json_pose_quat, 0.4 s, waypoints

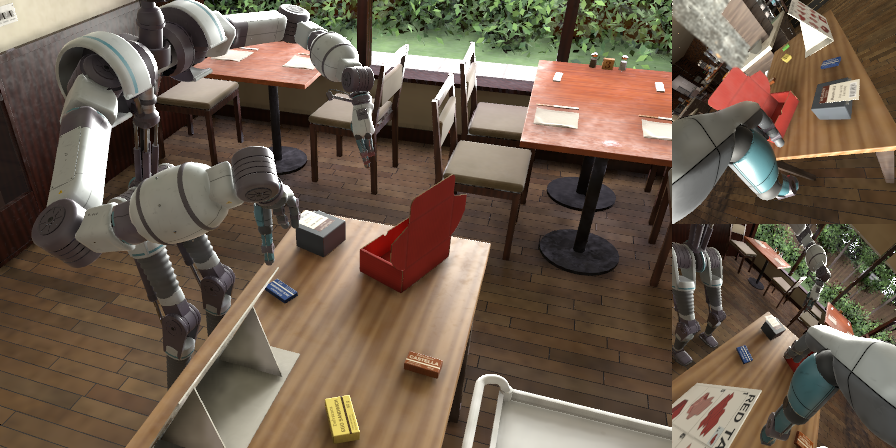R 616 -384 348, 8 2 -100, -18 98 0, 119, tips 22 -14 152, 29 126 155, 5 130 154. L 553 328 203, 12 7 -99, -49 87 0, 37, tips 21 -18 153, 22 -97 155, 9 -55 93. Base. Camera 1175 -1363 1111, -33 77 -54, 92 39 -1
{"right": {"position": [0.616, -0.384, 0.348], "rotation": [0.040, -0.090, 0.995, 0.006], "gripper": 0.119, "thumb": [0.022, -0.014, 0.152], "index": [0.029, 0.126, 0.155], "middle": [0.005, 0.130, 0.154]}, "left": {"position": [0.553, 0.328, 0.203], "rotation": [0.065, -0.254, 0.965, 0.018], "gripper": 0.037, "thumb": [0.021, -0.018, 0.153], "index": [0.022, -0.097, 0.155], "middle": [0.009, -0.055, 0.093]}, "base": [0.000, 0.000, 0.000]}

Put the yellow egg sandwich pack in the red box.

{"right": {"position": [0.616, -0.384, 0.349], "rotation": [0.041, -0.090, 0.995, 0.006], "index": [0.029, 0.130, 0.153], "middle": [0.006, 0.130, 0.154]}, "left": {"thumb": [0.021, -0.018, 0.154], "index": [0.021, -0.097, 0.154]}, "base": [0.005, -0.071, 0.066]}
